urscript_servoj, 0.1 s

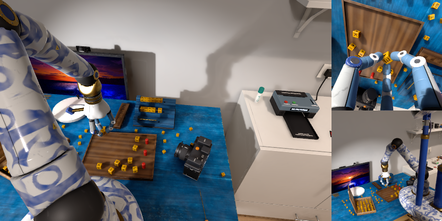R joints -45 36 -36 115 29 41 5, 443 101 119, -6 -5 -100, 97 -24 -4, 18, tips 0 -17 147, 15 8 147, -15 9 147. Torso joints 589. Base. Camera -78 -167 731, 73 3 -68, 7 -100 3
servoj([-0.7874, 0.6361, -0.6273, 2.0158, 0.5020, 0.7232, 0.0914])
rq_move(223)
set_thumb([0.000, -0.017, 0.147])
set_index([0.015, 0.008, 0.147])
set_middle([-0.015, 0.009, 0.147])
set_torso([0.589])
set_base([0.000, 0.000, 0.0000])

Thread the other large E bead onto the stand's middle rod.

servoj([-0.6062, 0.6199, -0.5447, 1.9453, 0.4033, 0.7352, -0.2743])
rq_move(249)
set_thumb([0.000, -0.013, 0.145])
set_index([0.010, 0.006, 0.145])
set_middle([-0.009, 0.006, 0.145])
